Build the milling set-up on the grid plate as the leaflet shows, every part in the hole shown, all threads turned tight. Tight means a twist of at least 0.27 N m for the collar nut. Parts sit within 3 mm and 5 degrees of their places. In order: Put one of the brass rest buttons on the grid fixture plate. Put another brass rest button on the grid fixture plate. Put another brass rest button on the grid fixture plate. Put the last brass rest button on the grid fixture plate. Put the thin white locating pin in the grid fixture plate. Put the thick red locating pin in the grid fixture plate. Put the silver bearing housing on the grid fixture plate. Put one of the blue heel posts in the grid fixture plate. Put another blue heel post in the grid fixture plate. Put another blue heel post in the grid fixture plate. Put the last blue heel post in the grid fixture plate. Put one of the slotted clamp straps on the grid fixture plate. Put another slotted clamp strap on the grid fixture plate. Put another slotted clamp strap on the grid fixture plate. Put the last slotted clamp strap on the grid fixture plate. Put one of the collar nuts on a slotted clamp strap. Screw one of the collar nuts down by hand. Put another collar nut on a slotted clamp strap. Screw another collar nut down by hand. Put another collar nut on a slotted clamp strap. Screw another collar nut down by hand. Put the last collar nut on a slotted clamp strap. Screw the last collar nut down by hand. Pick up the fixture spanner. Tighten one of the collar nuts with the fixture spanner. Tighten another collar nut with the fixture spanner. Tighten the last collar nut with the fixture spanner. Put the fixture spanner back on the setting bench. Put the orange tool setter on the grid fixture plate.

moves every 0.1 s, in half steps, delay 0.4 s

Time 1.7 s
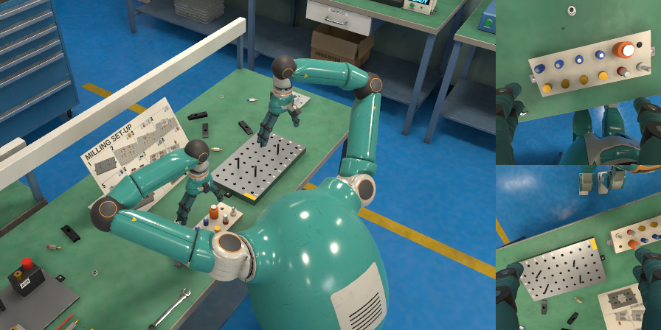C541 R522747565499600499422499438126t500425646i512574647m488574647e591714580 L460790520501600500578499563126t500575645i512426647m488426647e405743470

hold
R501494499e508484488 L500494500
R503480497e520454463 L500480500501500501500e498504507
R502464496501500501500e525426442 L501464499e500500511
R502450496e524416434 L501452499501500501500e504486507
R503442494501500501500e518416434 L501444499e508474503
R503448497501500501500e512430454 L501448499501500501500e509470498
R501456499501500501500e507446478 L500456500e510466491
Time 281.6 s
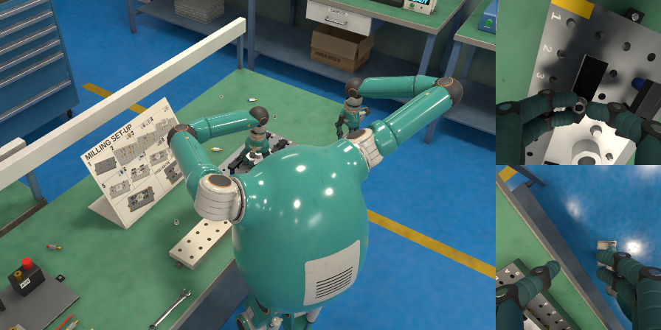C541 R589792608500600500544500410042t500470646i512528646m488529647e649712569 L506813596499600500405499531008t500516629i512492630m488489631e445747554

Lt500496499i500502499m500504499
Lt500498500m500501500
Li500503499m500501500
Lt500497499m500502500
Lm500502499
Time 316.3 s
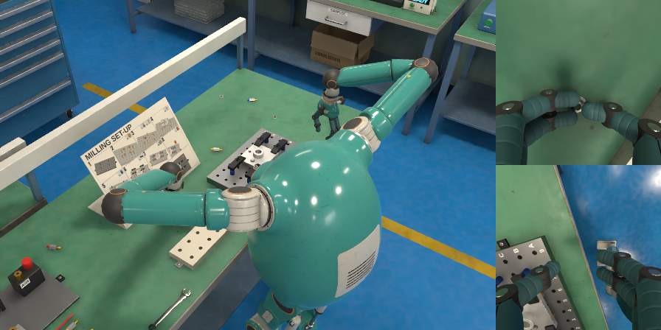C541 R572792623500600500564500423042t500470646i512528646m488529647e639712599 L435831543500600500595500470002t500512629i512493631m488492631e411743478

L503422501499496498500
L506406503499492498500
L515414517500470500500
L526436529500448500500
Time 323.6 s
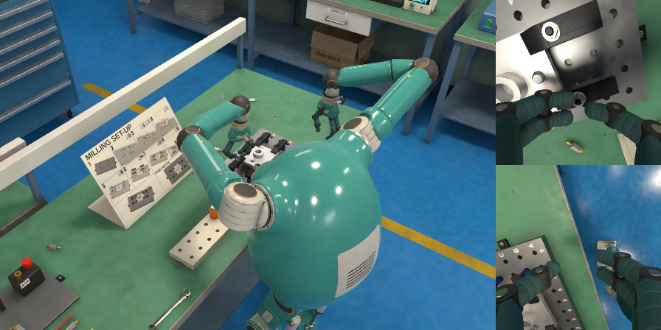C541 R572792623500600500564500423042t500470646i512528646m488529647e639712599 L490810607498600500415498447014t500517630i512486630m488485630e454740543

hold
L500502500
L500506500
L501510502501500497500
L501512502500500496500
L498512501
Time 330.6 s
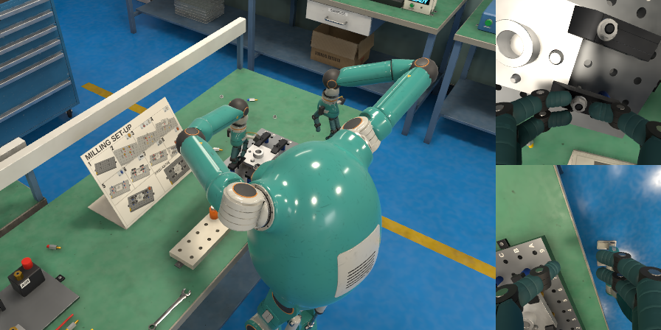C541 R572792623500600500564500423042t500470646i512528646m488529647e639712599 L490813608500600501467501406019t500520630i512484631m488484631e453741542

L500498500500456500500
L500496500502416499500
L501498502502398499500
L501500502502394499500
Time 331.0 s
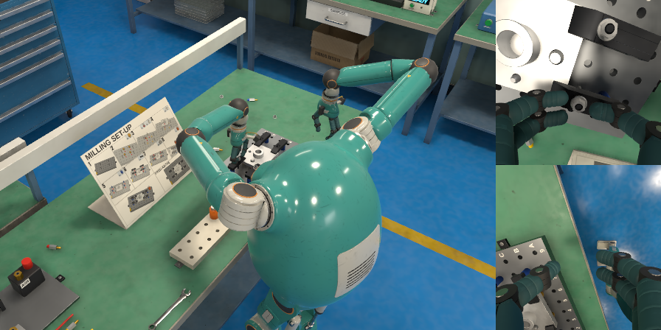C541 R572792623500600500564500423042t500470646i512528646m488529647e639712599 L490813608500600501468501405021t500520629i512482631m488482631e453741542

L500500500502394499500
L498500501502396499500
L500500500501396497500
L500500500501394497500
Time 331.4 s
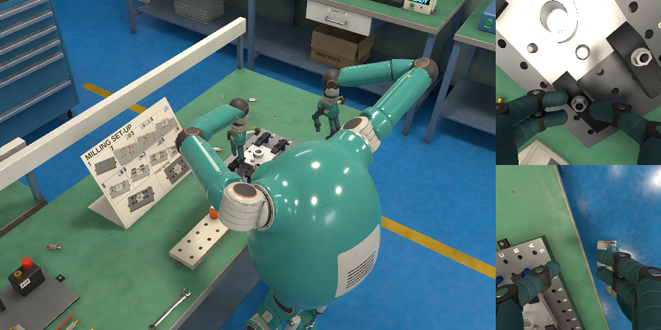C541 R572792623500600500564500423042t500470646i512528646m488529647e639712599 L490812608500600502530502404021t500520629i512482631m488482631e453741542

L500500500500394500500
L500500500500394500500
L500500500502396499500
L500500500502396499500
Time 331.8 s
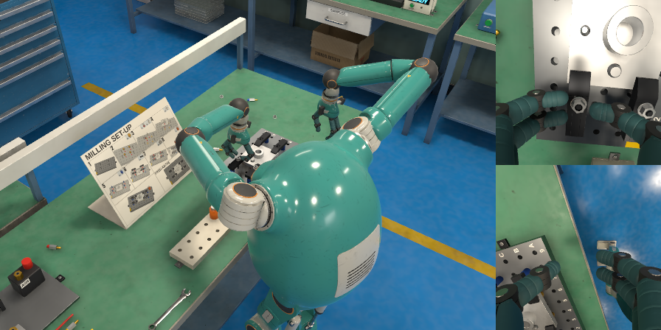C541 R572792623500600500564500423042t500470646i512528646m488529647e639712599 L490812608500600502589501455021t500520629i512482631m488482631e453741542

L500500500502394499500
L500502500500394500500
L500500500500396500500
L502500499502396499500
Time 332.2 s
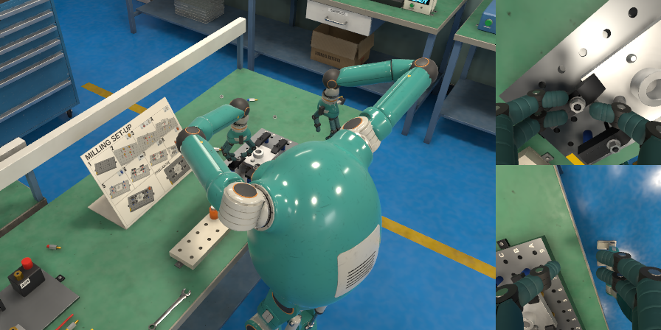C541 R572792623500600500564500423042t500470646i512528646m488529647e639712599 L490812608499600502594500533021t500520629i512482631m488482631e454740543

L502500499502394499500
L500500500502394499500
L500500500500396500500
L500500500500396500500e503508501
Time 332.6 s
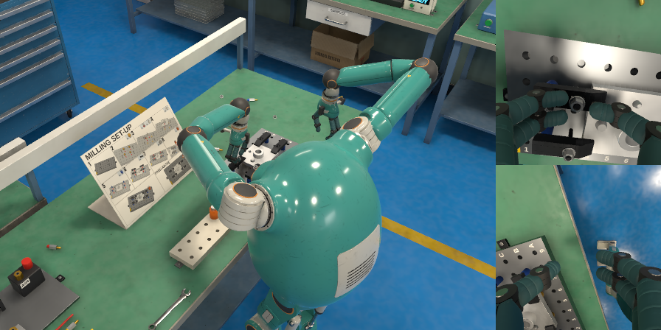C541 R572792623500600500564500423042t500470646i512528646m488529647e639712599 L490812608498600501541500591021t500520629i512482631m488482631e454740543

L501500502502394499500
L498500501502394499500
L500500500502394499500
L500502500500394500500
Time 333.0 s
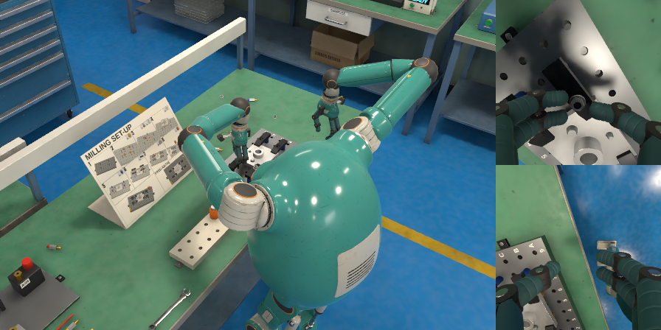C541 R572792623500600500564500423042t500470646i512528646m488529647e639712599 L490812608498600500463499593021t500520629i512482631m488482631e455740543

L500504500500396500500
L500504500502402499500t500495501i500505500m500504500
L499502498502440499500t500494501i500506500m500505500
L497500499500480500500t500495500i500506499m500505500
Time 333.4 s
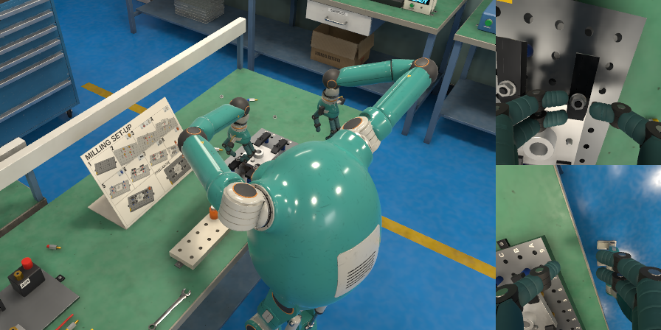C541 R572792623500600500564500423042t500470646i512528646m488529647e639712599 L490812608499600500407499537021t500520629i512482631m488482631e455741543

L500500500t500496500i500506500m500505500
Lt500497500i500506500m500505500
Lt500502500i500505500m500505500
Li500506499m500505499
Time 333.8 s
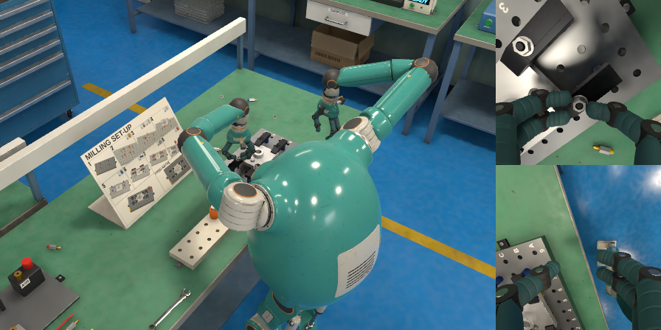C541 R572792623500600500564500423042t500470646i512528646m488529647e639712599 L490813608500600500402500481013t500516630i512486631m488485631e454741543

Lm500505499
Lt500498499i500501499m500500499
Lt500496498i500501498m500501499
hold
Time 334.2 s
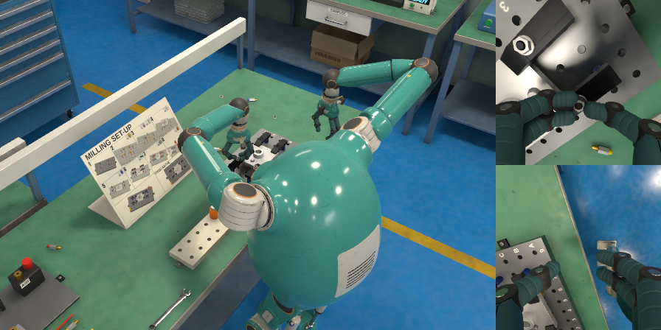C541 R572792623500600500564500423042t500470646i512528646m488529647e639712599 L490813608500600500402500481006t500515630i512492631m488491631e455741543

Lt500496499i500503499
Lm500501500
hold
Lt500497499i500505498m500501500
L501502502500506500500t500496498i500505497m500502499
L501502502500544500500i500506497
L501502502498586501500t500495498i500506496m500502499
L501502502498602501500t500494497i500507496m500502499
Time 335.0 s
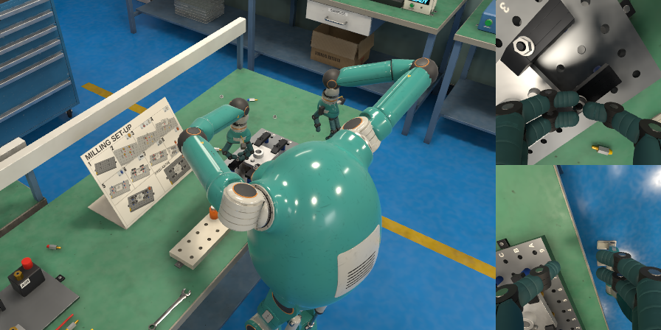C541 R572792622500600500564500423042t500470646i512528646m488529647e639712599 L490813608500600500402499481003t500513629i512493631m488494630e455741543

L501502502498606501500
L501502502498606501500t500494497i500508495m500502499
L500502500498606501500
L500502500500608500500
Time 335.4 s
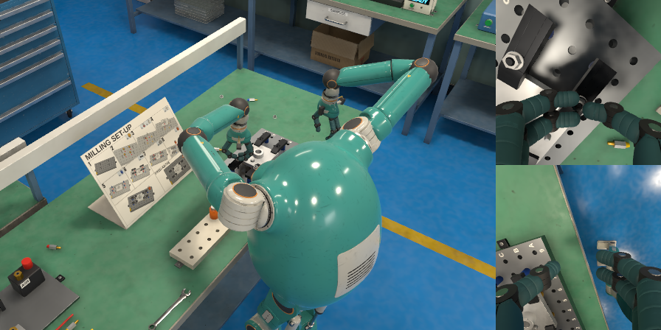C541 R572792622500600500564500423042t500470646i512528646m488529647e639712599 L490813608499600500401499514002t500513629i512493631m488495629e455741543

L500502500500606500500
L500502500498606501500
L498502501498606501500
L498502501498606501500
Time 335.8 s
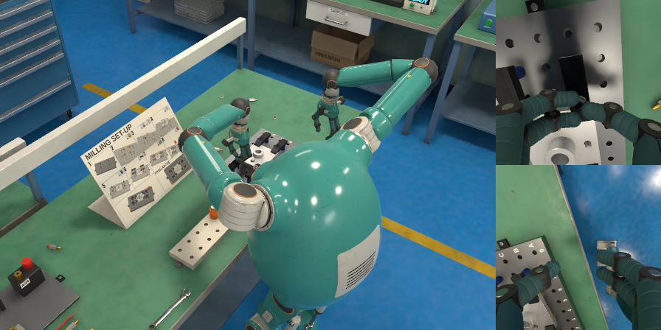C541 R572792622500600500564500423042t500470646i512528646m488529647e639712599 L490813608498600500441499581001t500512629i512492631m488496629e455741543

L498502501498604501500
L498502501498604501500
L498502501498606501500
L498502501500606500500
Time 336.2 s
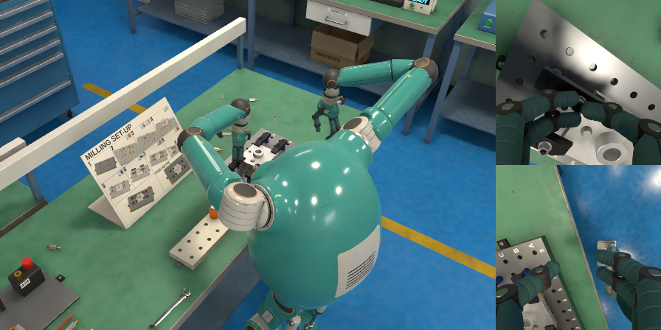C541 R572792622500600500564500423042t500470646i512528646m488529647e639712599 L490813608498600501518499598001t500512629i512492631m488496629e454741543

L498502504500606500500
L498502504498604501500
L498502504498604501500t500495498i500510494
L498502504498606501500
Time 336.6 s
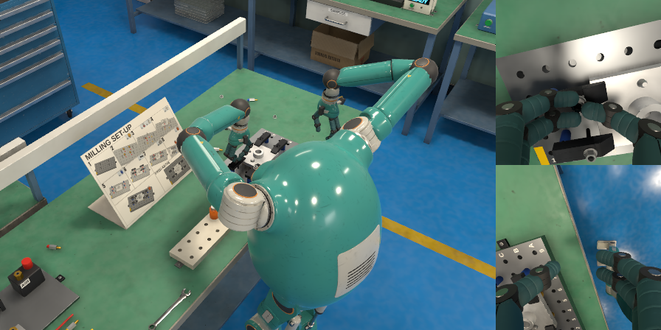C541 R572792622500600500564500423042t500470646i512528646m488529647e639712599 L490813607498600502583501555001t500512629i512492631m488496629e454741543

L498502504500606500500i500509495
L499502505500604500500
L500502504498604501500
L500502504498606501500
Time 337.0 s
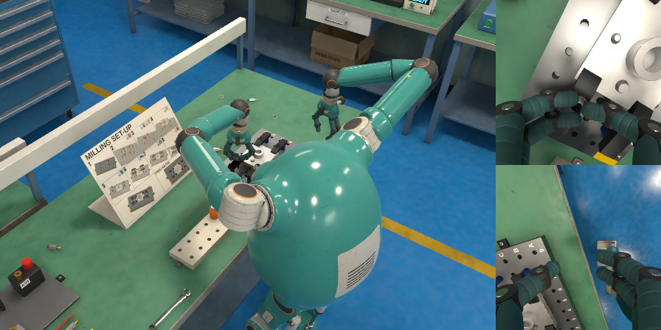C541 R572792622500600500564500423042t500470646i512528646m488529647e639712599 L490813607499600502598501478001t500512629i512492631m488496629e453741542

L500502504498606501500
L500502504498606501500
L500502504498598501500
L502502503500560500500
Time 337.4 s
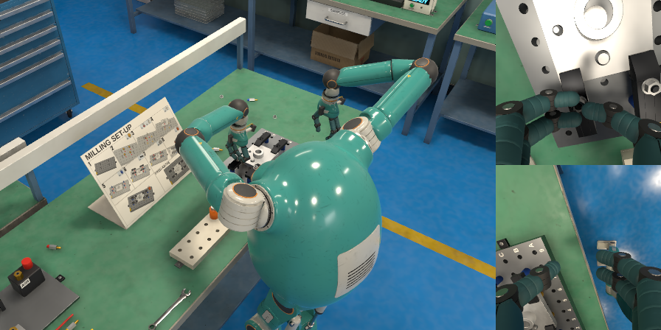C541 R572792622500600500564500423042t500470646i512528646m488529647e639712599 L490813607500600502552502414001t500512629i512493631m488497629e453741542

L502502503500520500500
hold
hold
R501488502501500502500 L500500500500500500500
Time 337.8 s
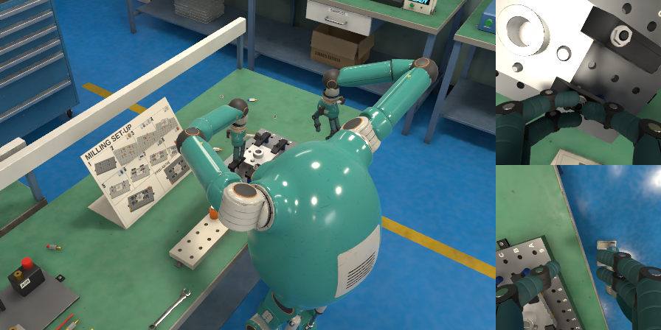C541 R572792622500600500564500423042t500470646i512528646m488529647e639712599 L490813608500600501476501403001t500513629i512493631m488497629e454741543

hold
R500496500
hold
R500502500 Lt500497499i500505497m500501500
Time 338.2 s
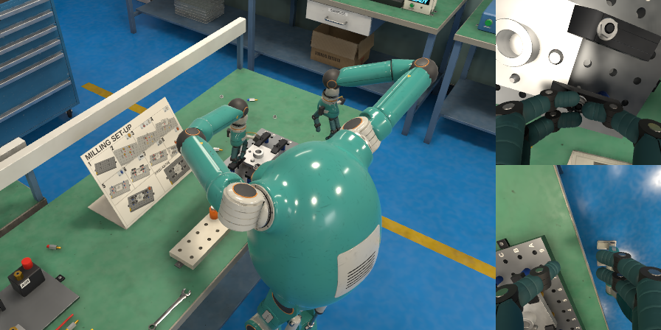C541 R572792622500600500564500423042t500470646i512528646m488529647e639712599 L490813608500600500467501406001t500513629i512493631m488497629e454741543

Lt500499500i500501500m500501500
Lt500501500i500499500m500499500
Lt500503500i500497500m500497500
Lt500504500i500496500m500495500
Lt500507500i500491500m500490501
Lt500506500i500490499m500486500
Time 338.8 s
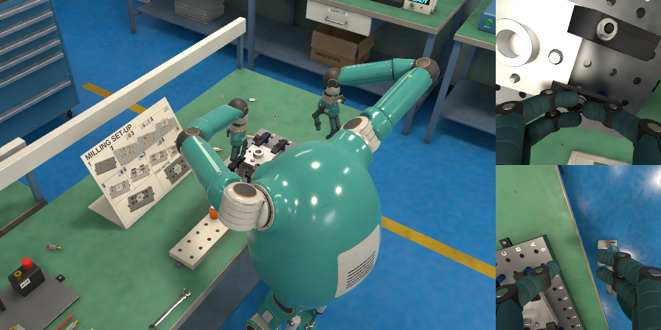C541 R572791622499600500564501423042t500470646i512528646m488529647e640711598 L490813608501600500467501406001t500513629i512493632m488497629e454741543

Lt500503500i500493499m500489501
Lm500494501
hold
L499492503500484500500
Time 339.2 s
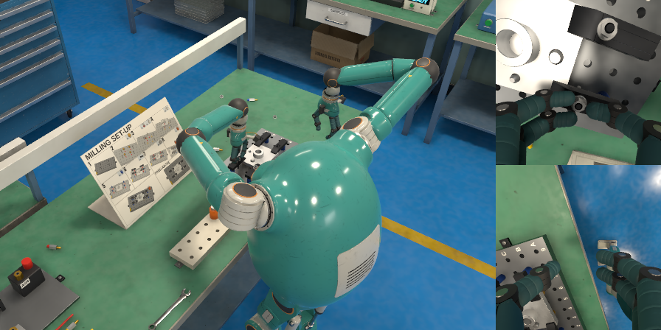C541 R572791623499600500564501423042t500470646i512528646m488529647e640711598 L490813608501600500467501406013t500518629i512487631m488490629e454741543

L499494503502442499500
L501502502502408499500
L502506499500396500500
L500502500500394500500
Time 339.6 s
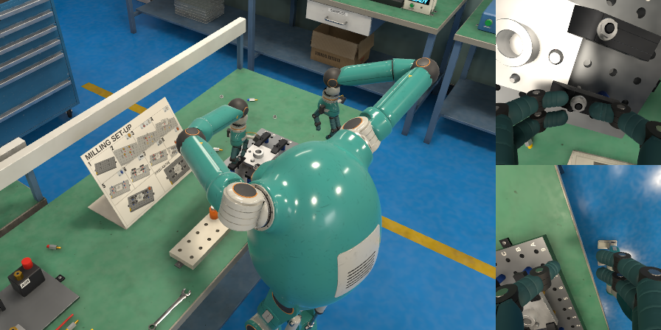C541 R572791623499600500564501423042t500470646i512528646m488529647e640711598 L490813608501600500469501405021t500520629i512482631m488482630e454741543

L500500500502396499500
L500500500502396499500
L500500500502394499500
L500500500502394499500
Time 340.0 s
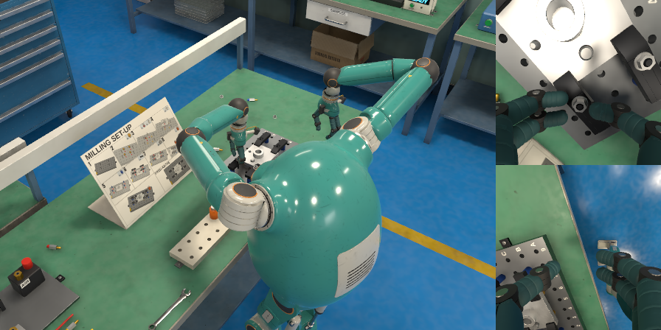C541 R572791623499600500564501423042t500470646i512528646m488529647e640711598 L490813608500600501536501407021t500520629i512482631m488482630e454741543

L500500500500394500500
L500500500500394500500
L500500500502396499500
L500500500502396499500
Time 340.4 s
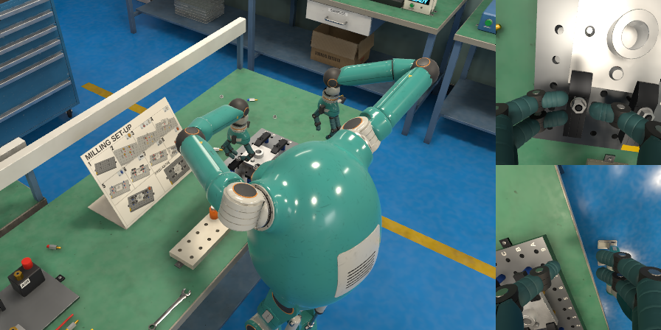C541 R572791623499600500564501423042t500470646i512528646m488529647e640711598 L490813608500600503592501461021t500520629i512482631m488482630e453741542

L500500500500394500500
L500500500500394500500
L500500500502396499500
L500500500502396499500
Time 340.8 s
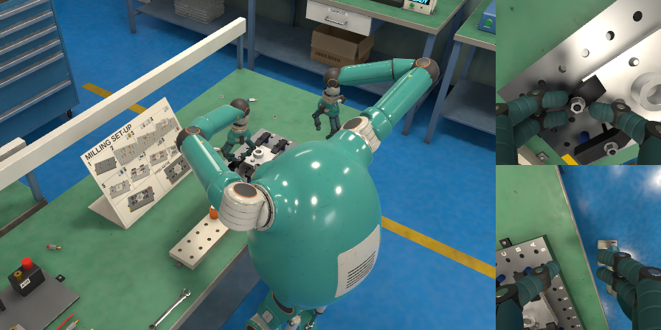C541 R572791623499600500564501423042t500470646i512528646m488529647e640711598 L490813608499600502592500539021t500520629i512482631m488482630e454740543

L500500500502396499500
L502500499500394500500
L500500500500394500500
L501500502502396499500
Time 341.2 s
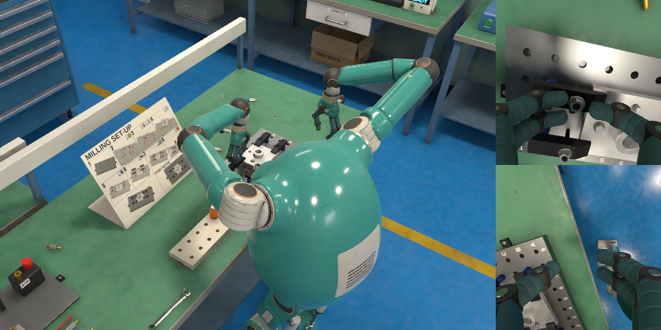C541 R572791623499600500564501423042t500470646i512528646m488529647e640711598 L490813608498600501536499593021t500520629i512482631m488482630e454740543

L500500500502396499500
L500500500502394499500
L498500501500394500500
L500502500500396500500e500508500
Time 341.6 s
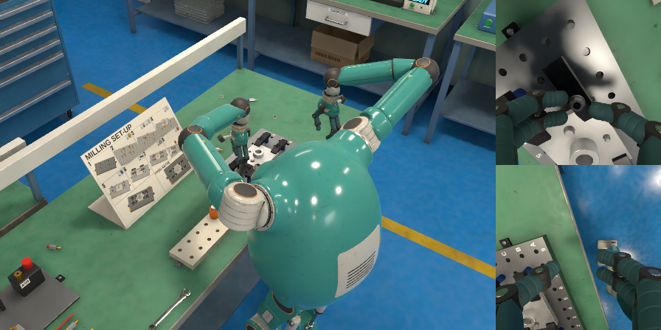C541 R572791623499600500564501423042t500470646i512528646m488529647e640711598 L490813608498600500457499590021t500520629i512482631m488482630e455740543

L500504500502396499500
L500504500502412499500t500494500i500505500m500505500
L500500500500452500500
L500500500500486500500i500505500m500505500
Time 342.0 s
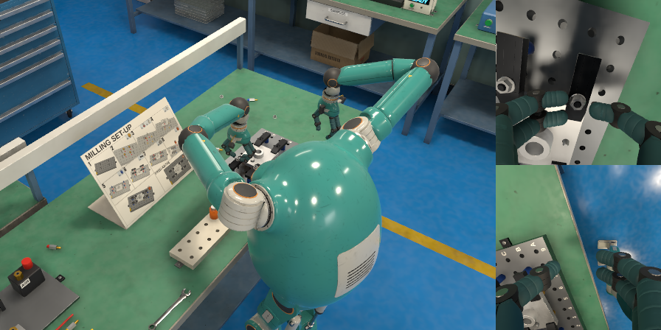C541 R572791623499600500564501423042t500470646i512528646m488529647e640711598 L490813608499600499405499532021t500520629i512482631m488482630e455740543

L500500500t500497500i500505500m500505500
Lt500497500i500505500m500505500
Lt500502500i500505500m500505500
Li500505500m500505500
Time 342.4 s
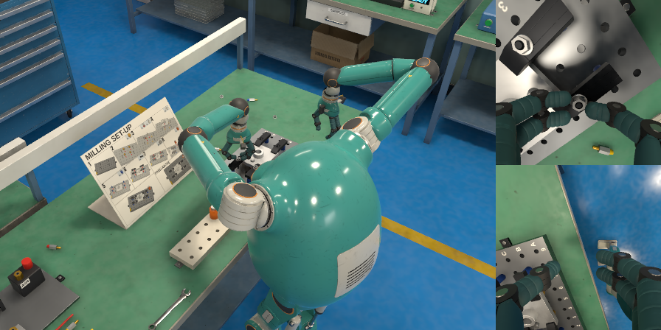C541 R572791623499600500564501423042t500470646i512528646m488529647e640711598 L490813608500600500402499481012t500515629i512485631m488485630e455741543

Li500500499m500505500
Lt500499500i500501499m500500499
Lt500496499i500502499m500500499
Lt500495497i500504498m500501498
